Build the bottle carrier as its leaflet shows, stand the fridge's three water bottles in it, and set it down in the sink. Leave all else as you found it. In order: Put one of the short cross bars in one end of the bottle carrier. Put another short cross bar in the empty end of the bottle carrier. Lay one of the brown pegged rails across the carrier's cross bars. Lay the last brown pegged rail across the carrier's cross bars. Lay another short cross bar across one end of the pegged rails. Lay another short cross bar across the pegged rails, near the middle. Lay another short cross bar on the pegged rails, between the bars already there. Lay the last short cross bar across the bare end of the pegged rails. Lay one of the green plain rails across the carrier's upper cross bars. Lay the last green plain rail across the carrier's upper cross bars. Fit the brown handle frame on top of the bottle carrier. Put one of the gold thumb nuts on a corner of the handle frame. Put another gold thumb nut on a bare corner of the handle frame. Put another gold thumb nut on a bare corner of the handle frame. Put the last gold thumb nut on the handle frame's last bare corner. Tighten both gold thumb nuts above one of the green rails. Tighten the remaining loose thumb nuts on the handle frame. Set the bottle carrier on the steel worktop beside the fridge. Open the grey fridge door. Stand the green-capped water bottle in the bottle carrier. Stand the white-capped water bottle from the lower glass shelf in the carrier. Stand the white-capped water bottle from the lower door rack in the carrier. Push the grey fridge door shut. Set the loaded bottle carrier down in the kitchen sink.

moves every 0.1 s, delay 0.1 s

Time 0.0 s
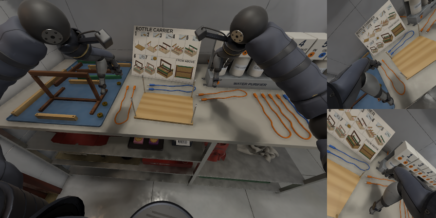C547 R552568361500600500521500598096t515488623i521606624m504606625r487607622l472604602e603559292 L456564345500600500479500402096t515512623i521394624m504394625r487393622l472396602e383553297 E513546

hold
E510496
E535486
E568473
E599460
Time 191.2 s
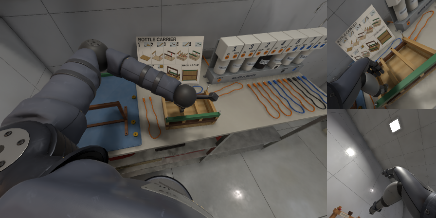C555 R536434317522502597495400503096t515488623i521606624m504606625r487607622l472604602e599491251 L520623341502600499499499400032t515477624i520430626m504430626r487429621l473427609e444558341 E525555

L462489514
L476493509
L489497505
L497499502
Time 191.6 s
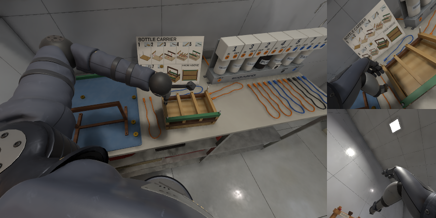C555 R536434317522502597495400503096t515488623i521606624m504606625r487607622l472604602e599491251 L504618347502600499499499400032t515477624i520430626m504430626r487429621l473427609e425554337 E525555

hold
hold
hold
B500500495
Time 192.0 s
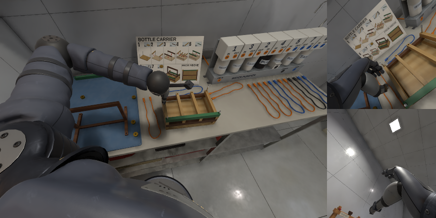C555 R536434317523502597495400503096t515488623i521606624m504606625r487607622l472604602e599491251 L503618348501600499499499400032t515477624i520430626m504430626r487429621l473427609e423554336 E525555

B500500486
B500500474
B500500464
R503500499 L502500499 B500500455
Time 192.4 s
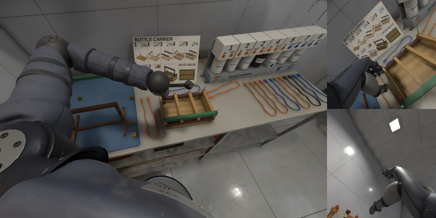C555 R536434317523502597495400503096t515488623i521606624m504606625r487607622l472604602e599491251 L503618348502600499499499400032t515477624i520430626m504430626r487429621l473427609e424554336 E525555

B500500446
R501500499 L501500500 B500500439
B500500432
R501500499 B500500427
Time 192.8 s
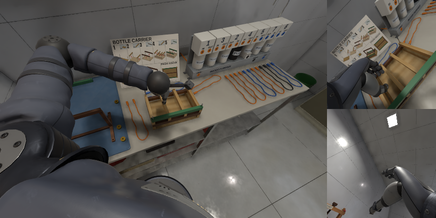C555 R536434317523502597495400503096t515488623i521606624m504606625r487607622l472604602e599491251 L503618348501600499499499400032t515477624i520430626m504430626r487429621l473427609e424554336 E525555

L501499499 B500500422
B500500420
B500500418
L500500500 B500500418
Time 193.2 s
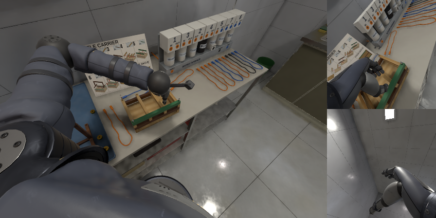C555 R536434317523502597495400503096t515488623i521606624m504606625r487607622l472604602e599491250 L503618347501600498499499400032t515477624i520430626m504430626r487429621l473427609e424554336 E525555

B500500419
B500500422
B500500425
B500500431
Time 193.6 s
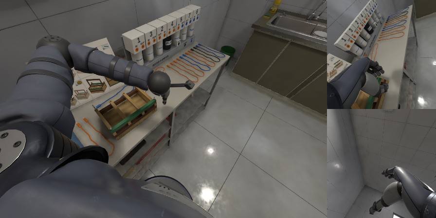C555 R536434317522502597495400503096t515488623i521606624m504606625r487607622l472604602e599491251 L503618348501600499499499400032t515477624i520430626m504430626r487429621l473427609e424554336 E525555

B500500437
B500500445
B500500453
L499500500 B500500463
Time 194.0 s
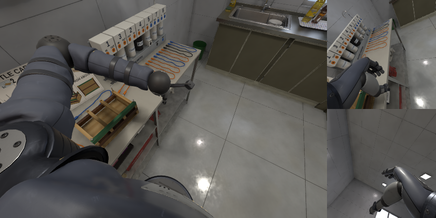C555 R536434317522502597495400503096t515488623i521606624m504606625r487607622l472604602e599491251 L503618348501600499499499400032t515477624i520430626m504430626r487429621l473427609e424554337 E525555

L498500500 B500500473
R498500500 B500500483
L498500500 B499500493
B493500499
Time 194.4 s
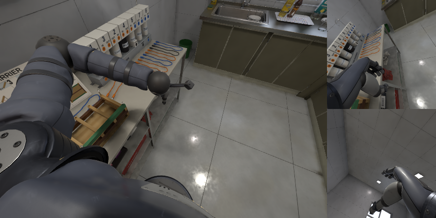C555 R536434317522502597495400503096t515488623i521606624m504606625r487607622l472604602e599491251 L503618348501600499499499400032t515477624i520430626m504430626r487429621l473427609e423554336 E525555

B481500501
B466500500
B454500500
B445500499
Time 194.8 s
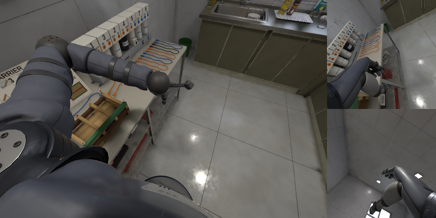C556 R536435318522503597496400504096t515488623i521606624m504606625r487607622l472604602e598491249 L502619347501600498499498400032t515477624i520430626m504430626r487429621l473427609e423553334 E525555

B440500499
B438500499
B439500499
B444500499
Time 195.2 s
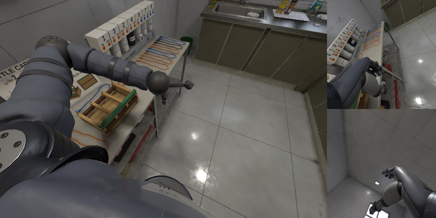C555 R536434317522502597495400503096t515488623i521606624m504606625r487607622l472604602e599491251 L503618348501600499499499400032t515477624i520430626m504430626r487429621l473427609e423554337 E525555

R500500501 B453500500
B464500500
B477500500
B491500501
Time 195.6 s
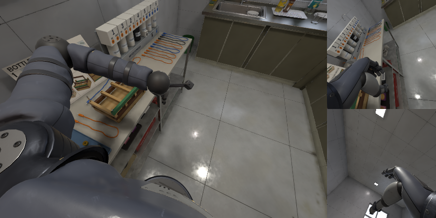C555 R536434317523502597495400503096t515488623i521606624m504606625r487607622l472604602e599491252 L503618348502600499499499400032t515477624i520430626m504430626r487429621l473427609e424554338 E525555

B499500507
B501500518
B501500532
R496498497 L497499498 B500500544
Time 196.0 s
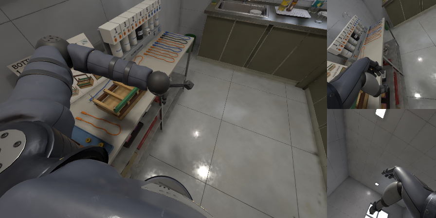C555 R536435317523502597496400503096t515488623i521606624m504606625r487607622l472604602e598491250 L502618347501600498499498400032t515477624i520430626m504430626r487429621l473427609e423554336 E525555

B500500555
B500500563
B500500570
R501501502 L500500501 B500500575
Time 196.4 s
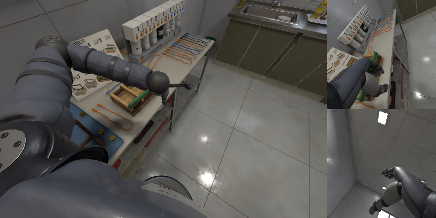C555 R536434317522502597495400503096t515488623i521606624m504606625r487607622l472604602e599491251 L502618348501600499499499400032t515477624i520430626m504430626r487429621l473427609e423554337 E525555

B500500578
B500500579
B500500578
B500500575
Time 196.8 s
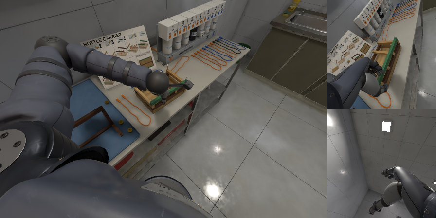C555 R536434317523502597495400503096t515488623i521606624m504606625r487607622l472604602e598491251 L502618348501600499499499400032t515477624i520430626m504430626r487429621l473427609e423554336 E525555

B500500569
B500500562
B500500553
B500500542
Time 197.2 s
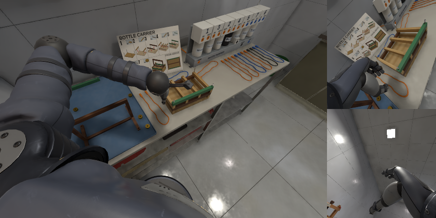C555 R536434317523502597495400503096t515488623i521606624m504606625r487607622l472604602e599491251 L502618348501600499499499400032t515477624i520430626m504430626r487429621l473427609e423554336 E525555

L501500499 B500500531
R502500499 B500500518
L502500500 B500500507
R503500499 L502500500
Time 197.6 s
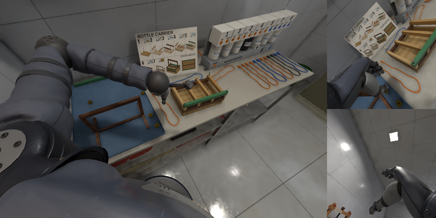C555 R536434317523502597495400503096t515488623i521606624m504606625r487607622l472604602e599491251 L502618347502600499499499400032t515477624i520430626m504430626r487429621l473427609e423554336 E525555

hold
hold
hold
hold
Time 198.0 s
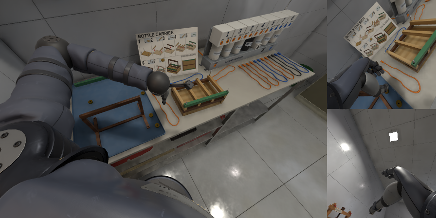C555 R536434317523502597495400503096t515488623i521606624m504606625r487607622l472604602e599491251 L502618348501600499499499400032t515477624i520430626m504430626r487429621l473427609e423554336 E525555

R500502500 L500502500
R501508500e500508500 L500508500e500508500
R501516500e500517500 L500516500e500516500
R500522500e500522500 L500522500e500522500
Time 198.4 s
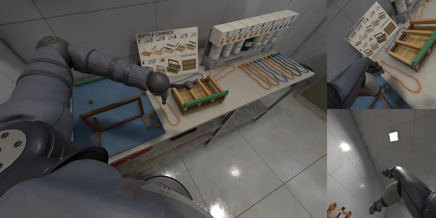C555 R536435317523502597495400503096t515488623i521606624m504606625r487607622l472604602e599491251 L503619348501600499499499400032t515477624i520430626m504430626r487429621l473427609e423554336 E525555

R499526500e501523501 L500526500e501525500
R500526500e502523501 L500526500e501524500
R500523500e501522500 L500523500e500522500
R500520499e500521500 L500520500e500521500
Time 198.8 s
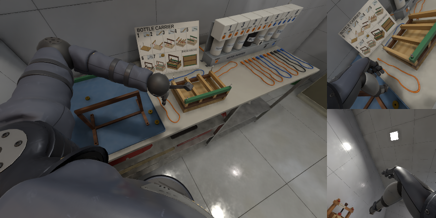C555 R536436317522502597495400503096t515488623i521606624m504606625r487607622l472604602e599492251 L503620348501600499499499400032t515477624i520430626m504430626r487429621l473427609e423555336 E525555

R500519499e499520500 L500519499e500520500
R500520500e500520500 L500520499e500520500
R500520500e500520500 L500521500e500521500
R500519500e500520500 L500519500e500520500
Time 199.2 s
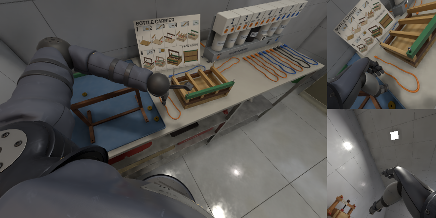C555 R536436317523502597495400503096t515488623i521606624m504606625r487607622l472604602e599492251 L503620348501600499499499400032t515477624i520430626m504430626r487429621l473427609e423555336 E525555

R500519500e500520500 L500519500e500519500
R500517500e499519499 L500516500e500518500
R500511500e498515498 L500511500e499514500
hold
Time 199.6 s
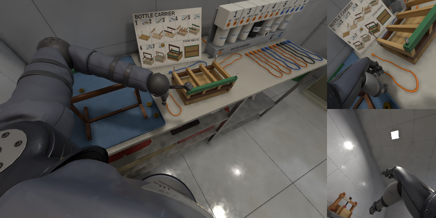C555 R536436317523502597495400503096t515488623i521606624m504606625r487607622l472604602e599491251 L502620348501600499499499400032t515477624i520430626m504430626r487429621l473427609e423554336 E525555

hold
hold
hold
hold
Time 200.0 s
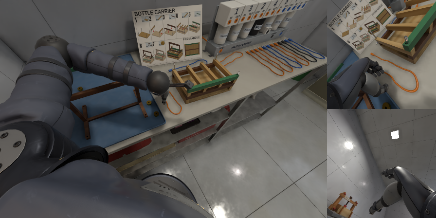C555 R536434317522502597495400503096t515488623i521606624m504606625r487607622l472604602e599491251 L503618348501600499499499400032t515477624i520430626m504430626r487429621l473427609e423554336 E525555

L500491500
L498480501
L489468508501499500500
L478464518501498500500
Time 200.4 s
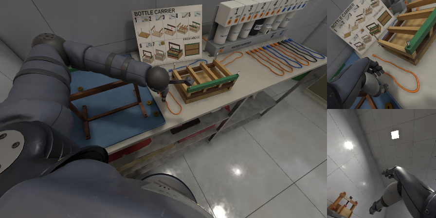C555 R536434317523502597495400503096t515488623i521606624m504606625r487607622l472604602e599491251 L502613348501600499499499400032t515477624i520430626m504430626r487429621l473427609e422552336 E525555

R499500499 L465476529501497500500t500499500
L456493537502497501500e460496477
L451503541502497501500e460501474
L451505541502496501500e466502475
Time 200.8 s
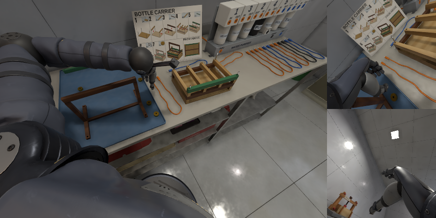C555 R536435317522502597495400503096t515488623i521606624m504606625r487607622l472604602e599491251 L486605361501600501503501400032t515477624i520430626m504430626r487429621l473427609e408548329 E525555

L451505540503496501500
L452504541503496500500
L451505540502496500500
L450505540503496501500
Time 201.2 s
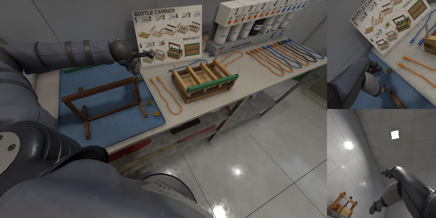C555 R536435317522502597495400503096t515488623i521606624m504606625r487607622l472604602e599491251 L465607379500600504509504400032t515476624i520430626m504430626r487429621l473427609e395550319 E525555

L449505539503496501500
L449505537503496501500
L447505534503495500500
L446505532503495500500
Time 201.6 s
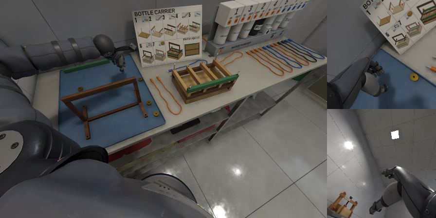C555 R536435317522502597495400503096t515488623i521606624m504606625r487607622l472604602e599491251 L444609395499600507514508401032t515476624i520430626m504430626r487429621l473427609e390551312 E525555

L444505530503495501500
Re500501500 L444505529504496501500e496498495
L443506526504496501500
L442505525504495501500
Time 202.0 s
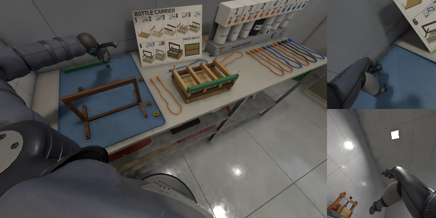C555 R536434317523502597495400503096t515488623i521606624m504606625r487607622l472604602e599491251 L419611408497599512521512403032t515476624i520430626m504430626r487429621l473427609e387551309 E525555

L441506523503495501500
L442505523503495501500
L443506521503495501500
L447505520503495501500
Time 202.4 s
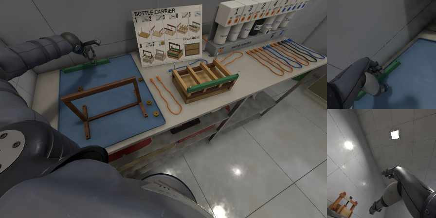C555 R536434317522502597495400503096t515488623i521606624m504606625r487607622l472604602e599491251 L394614418495599515528516405032t515476624i520430626m504430626r487429621l473427609e388552310 E525555

L460504516
L475502511502498500500
L489501505
hold
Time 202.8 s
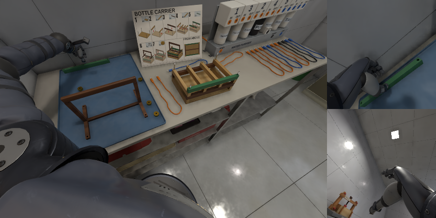C555 R536434317523502597495400503096t515488623i521606624m504606625r487607622l472604602e599491251 L379615424494598518532519407032t515476624i520430626m504430626r487429621l473427609e392554314 E525555

hold
L500500500
L500500500
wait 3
L501506499500499501500
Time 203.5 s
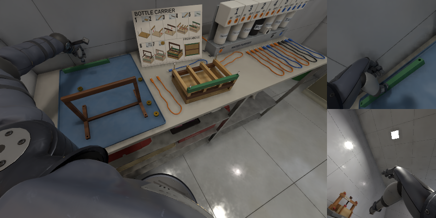C555 R536434317523502597495400503096t515488623i521606624m504606625r487607622l472604602e599491251 L379615424494598518532519407032t515476624i520430626m504430626r487429621l473427609e392554314 E525555

L501512498
L502517498500499500500e502502503
L501519499e504503503
L501517500e505502505
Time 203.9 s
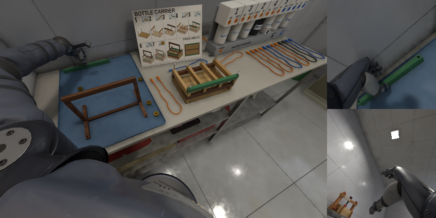C555 R536434317523502597495400503096t515488623i521606624m504606625r487607622l472604602e599491251 L379620423493598518533519407032t515476624i520430626m504430626r487429621l473427609e392555315 E525555

L500514499e504502505
L500507500e502503501
hold
hold
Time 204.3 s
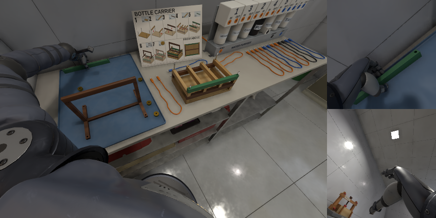C555 R536434317523502597495400503096t515488623i521606624m504606625r487607622l472604602e599491251 L379626423494598518533519408032t515476624i520430626m504430626r487429621l473427609e394556316 E525555

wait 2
Lt500497500i501505500m500505500r500504500l500504500
Lt500496500i501506500m500506500r500505500l500505500
Li500506500m500506500r500505500l500505500
Lt500497501i500506500m500506500r500505500l500505500
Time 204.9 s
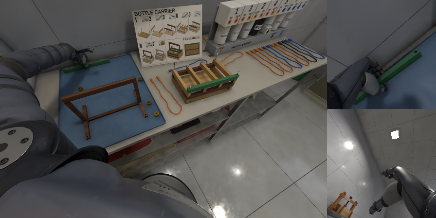C555 R536434317523502597495400503096t515488623i521606624m504606625r487607622l472604602e599491251 L379626423493598518533519408025t515474624i521434626m504434626r487432621l473430609e394556316 E525555

Lt500497501i500506500m500506500r500505500l500505500
Lt500496500i500506500m500506500r500505500l500505500
Lt499494500i500506500m500506500r500505500l500505500
Lt499498499i500501499m500506499r500505500l500505500
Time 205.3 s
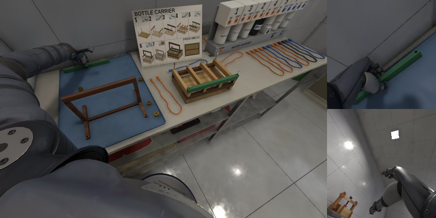C555 R536434317523502597495400503096t515488623i521606624m504606625r487607622l472604602e599491251 L379625423493598518533519408015t516471625i521440626m504441626r487438621l473437609e394556316 E525555

Lt500495499i500503499m500501499r500509500l500509500
Lt501491497i499505498m500501498r500507500l500507500
Li499504499r500503500
Lt501492498r501503499
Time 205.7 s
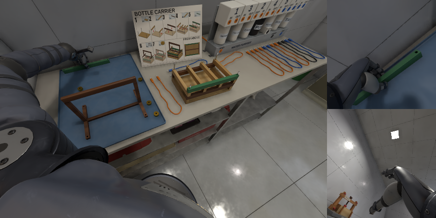C555 R536434317523502597495400503096t515488623i521606624m504606625r487607622l472604602e599491251 L379625423493598518533519408013t515471625i521442626m504443625r487445623l472445610e394556316 E525555

Lt500492498i500504499
hold
hold
L500491500
